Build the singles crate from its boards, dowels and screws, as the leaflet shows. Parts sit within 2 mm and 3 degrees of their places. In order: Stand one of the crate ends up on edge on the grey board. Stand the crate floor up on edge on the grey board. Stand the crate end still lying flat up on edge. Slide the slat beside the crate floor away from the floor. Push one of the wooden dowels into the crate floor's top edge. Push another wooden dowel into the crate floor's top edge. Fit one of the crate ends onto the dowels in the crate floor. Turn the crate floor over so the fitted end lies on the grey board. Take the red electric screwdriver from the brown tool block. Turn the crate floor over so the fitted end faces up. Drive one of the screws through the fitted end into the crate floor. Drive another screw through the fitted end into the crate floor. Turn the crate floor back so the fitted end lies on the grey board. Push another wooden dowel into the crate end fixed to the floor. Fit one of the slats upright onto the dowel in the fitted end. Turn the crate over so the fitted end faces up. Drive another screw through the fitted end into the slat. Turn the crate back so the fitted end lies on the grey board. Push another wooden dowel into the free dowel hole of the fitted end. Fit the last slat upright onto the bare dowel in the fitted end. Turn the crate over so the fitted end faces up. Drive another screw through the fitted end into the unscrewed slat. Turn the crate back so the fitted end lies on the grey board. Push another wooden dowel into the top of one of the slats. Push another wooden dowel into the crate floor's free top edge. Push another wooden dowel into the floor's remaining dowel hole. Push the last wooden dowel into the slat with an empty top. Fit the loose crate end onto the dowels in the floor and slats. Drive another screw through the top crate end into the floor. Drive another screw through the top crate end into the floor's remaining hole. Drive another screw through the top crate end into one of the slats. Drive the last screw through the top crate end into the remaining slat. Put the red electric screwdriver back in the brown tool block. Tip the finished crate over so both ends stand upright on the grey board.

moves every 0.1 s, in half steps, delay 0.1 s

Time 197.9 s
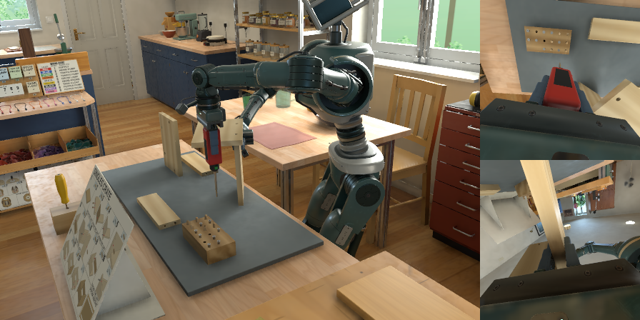C522 R489635619498501400600498498018e524607735 L471613547500600500464500593042e534551506

L479544477500494500500
L490532487
L496516497
L500506500
hold
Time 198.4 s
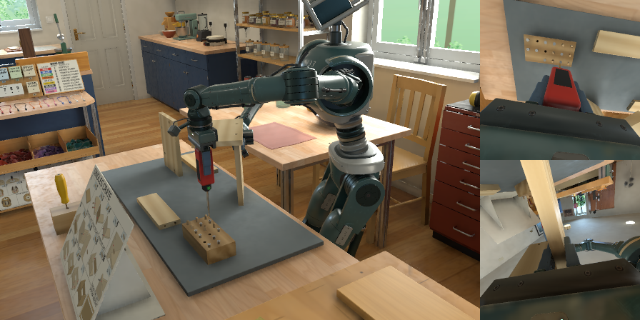C522 R489635619498501400600498498018e524607735 L466625541500600500460500592042e531557506

hold
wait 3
L502498498
hold
hold
hold
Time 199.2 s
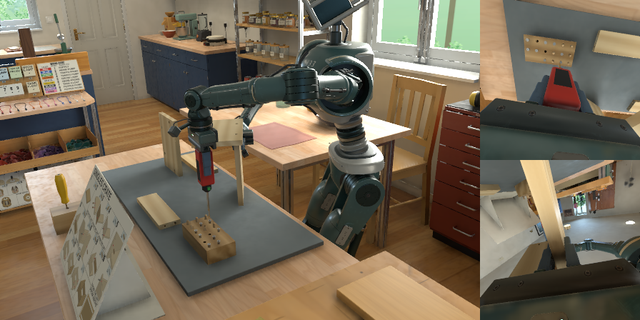C522 R489635619498501400600498498018e524607735 L466625541500600500460500592042e531557505

hold
L499506504
L497512506
L499512504
L500508500
L500506500
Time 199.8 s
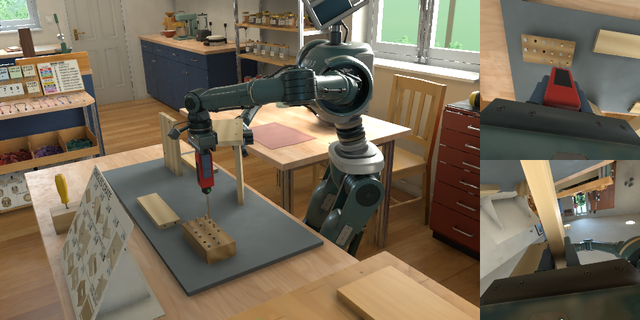C522 R489635619498501400600498498018e524607735 L466627542500600500460500592042e530558506

L500506500
L500506500
L500506500
L502506500
hold
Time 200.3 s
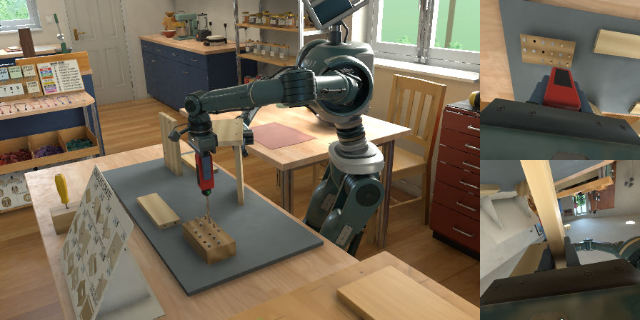C522 R489635619498501400600499498018e524607735 L466628542500600500460500592042e530558506

hold
L500506498
hold
hold
hold
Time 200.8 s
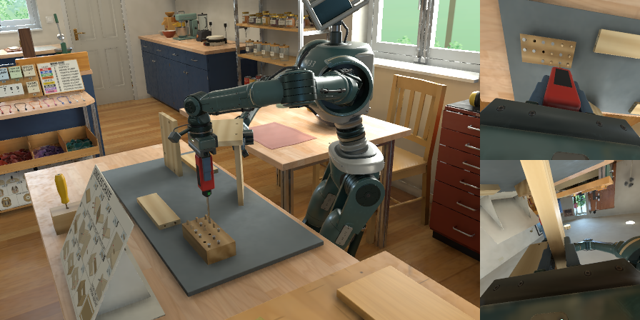C522 R489635619498501400600499498018e524607735 L466629542500600500460500592042e530559506

hold
hold
hold
hold
hold
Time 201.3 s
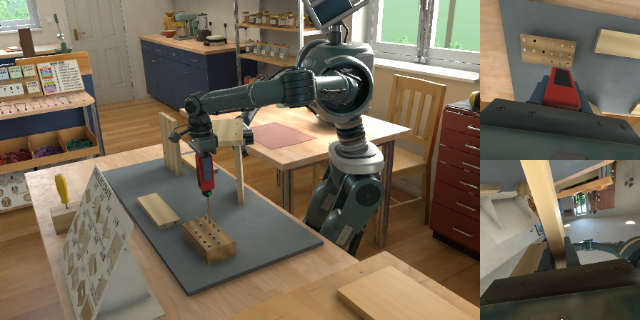C522 R489635619498501400600499498018e524607735 L466629542500600500460500592042e530559506

hold
hold
hold
hold
L498502498
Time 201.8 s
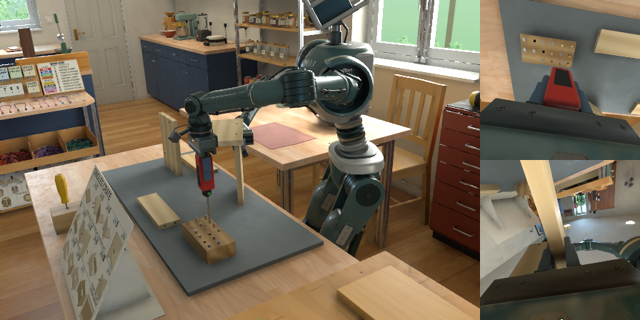C522 R489635619498501400600499498018e524607735 L466629542500600500460500592042e530559506

hold
L502504498500500502500
hold
L504504499
L502504502
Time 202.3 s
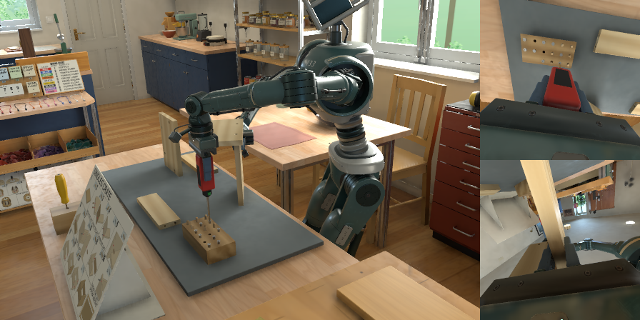C522 R489635619498501400600499498018e524608735 L466629542500600500460500592042e530559506

L500504502
L496504501
hold
L498504498
L498504496
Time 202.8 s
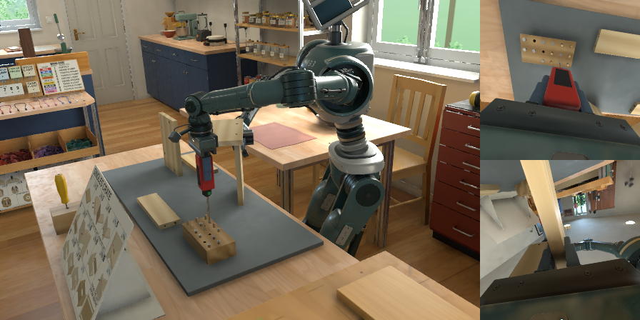C522 R489635619498501400600499498018e524608735 L466629543500600500460500592042e530559506

hold
L500504498
hold
L500504500
hold
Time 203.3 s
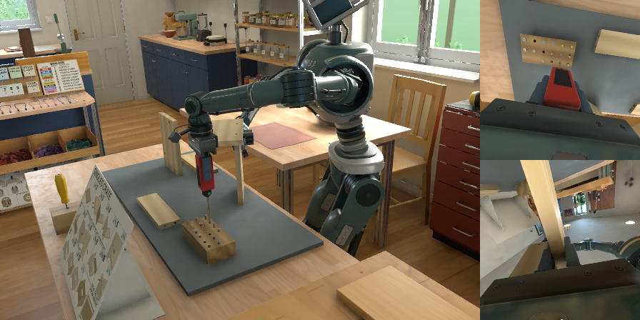C522 R489635619498501400600499498018e524608735 L466629542500600500460500591042e530559506

hold
hold
hold
hold
hold
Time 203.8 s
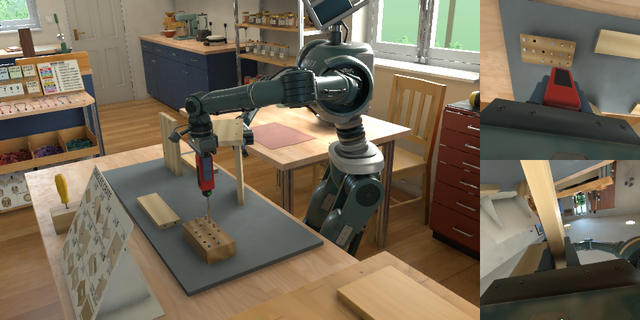C522 R489635619498501400600499498018e524608735 L466629542500600500460500591042e530559506

hold
hold
hold
hold
L500502498
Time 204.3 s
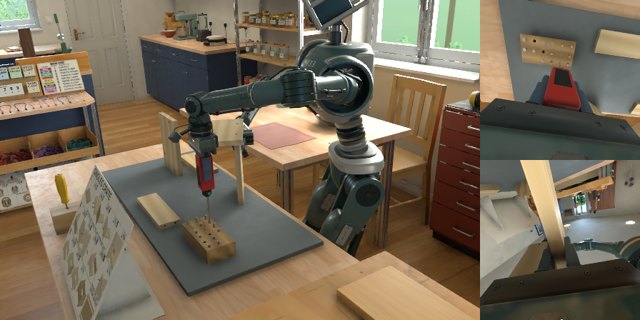C522 R489635619498501400600499498018e524608735 L466629542500600500460500591042e530559506

L500500500
hold
hold
hold
hold
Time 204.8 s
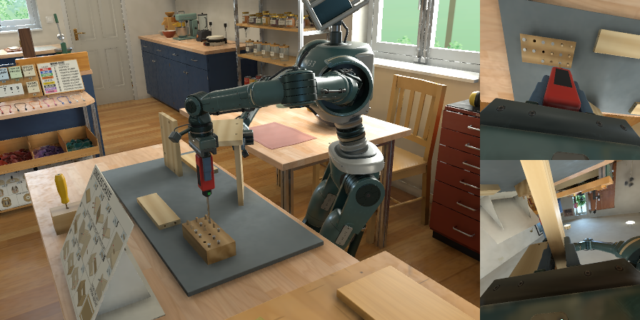C522 R489635619498501400600498498018e524608735 L466629542500600500460500592042e530559506

hold
L500496500
L500494500
L500488500
L500482500
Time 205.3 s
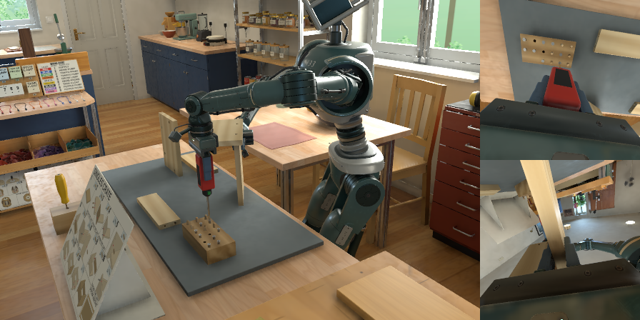C522 R489635619498501400600498498018e524608735 L466629542500600500460500592042e530559506

L500478500
L500474500
L500468500
L500464500
L500458500
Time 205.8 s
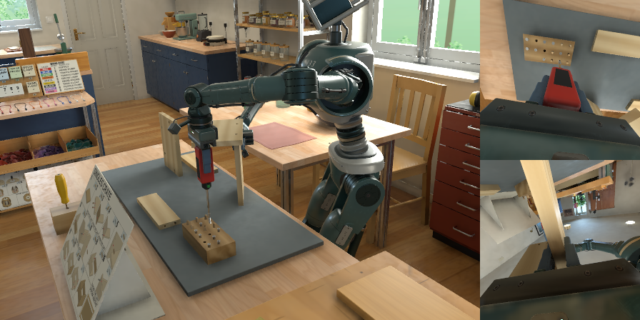C522 R489635619498501400600498498018e524608735 L466622542500600500460500592042e531557506

L500456500
L497456506
L494456513
L492464519
L490474519
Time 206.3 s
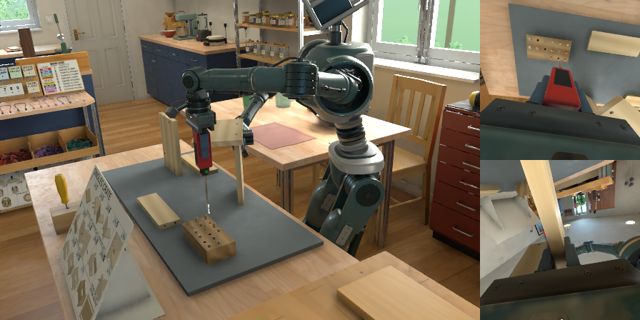C522 R489635619498501400600498498018e524608735 L465611544500600500460500592042e531554507

L494486513
hold
hold
L500498500
L500496502
L507482505
